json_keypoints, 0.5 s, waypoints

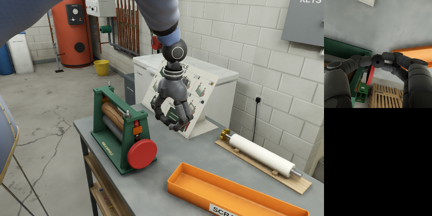R 700 -92 159, -2 0 -100, 50 -87 -1, 22, tips 0 -26 158, 15 18 160, -15 19 160. Camera 447 -744 581, 29 84 -45, 95 -31 2
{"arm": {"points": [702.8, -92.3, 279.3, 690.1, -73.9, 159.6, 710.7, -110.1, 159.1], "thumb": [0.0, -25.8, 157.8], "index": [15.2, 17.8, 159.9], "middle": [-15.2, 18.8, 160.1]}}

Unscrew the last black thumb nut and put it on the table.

{"arm": {"points": [717.1, -92.2, 139.3, 707.4, -81.6, 19.4, 725.1, -102.0, 19.2], "thumb": [0.0, -17.8, 154.6], "index": [15.2, 11.5, 157.2], "middle": [-15.2, 11.1, 156.2]}}
